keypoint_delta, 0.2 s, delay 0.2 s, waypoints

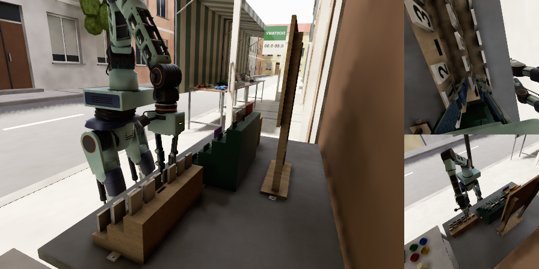R -98 309 646, 0 100 0, -91 0 41, 24. Base. Camera 422, 1 29 96, 100 -4 0

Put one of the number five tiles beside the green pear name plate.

R499500501480499508524499489 B500500500
